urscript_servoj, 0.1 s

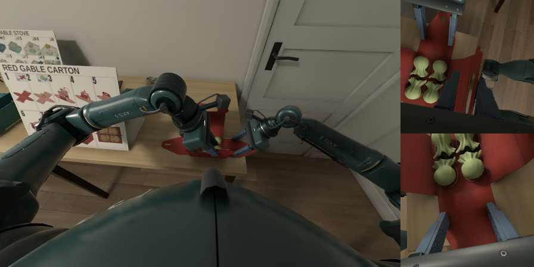R joints 45 49 -56 108 -93 69 -45, 418 -113 17, -1 59 -81, 100 1 0, 59. L joints 66 29 -66 127 -103 82 1, 329 -17 127, 3 -48 -87, -100 -2 -2, 26. Torso joints 396. Base. Head 5 50. Camera 105 6 460, 64 5 -77, 8 -100 0
servoj([0.7829, 0.8475, -0.9815, 1.8833, -1.6249, 1.2036, -0.7868]) # right
rq_move(118) # right
servoj([1.1494, 0.5128, -1.1572, 2.2085, -1.7953, 1.4329, 0.0242]) # left
rq_move(195) # left
set_torso([0.396])
set_base([0.000, 0.000, 0.0000])
set_head([0.0790, 0.8787])

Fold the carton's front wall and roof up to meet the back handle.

servoj([0.7780, 0.8439, -0.9887, 1.8775, -1.6373, 1.1996, -0.7886]) # right
servoj([1.1317, 0.5687, -1.1086, 2.1354, -1.7288, 1.3906, -0.1047]) # left
rq_move(232) # left
set_head([0.0767, 0.8782])
